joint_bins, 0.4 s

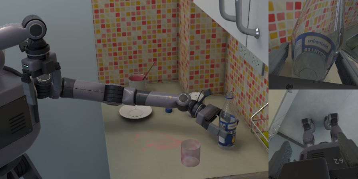R joints 154 -8 -115 60 -21 101 -121, 339 43 365, 0 0 -100, 0 -100 0, 94. L joints 63 48 -41 33 -67 25 -59, 703 593 87, 96 2 -26, 2 -100 -1, 94. Torso joints 263. Camera 1233 -639 889, -56 70 -43, 79 61 -4

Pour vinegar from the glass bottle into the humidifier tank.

128 128 128 128 128 128 128 255 131 124 130 120 130 130 121 255 128
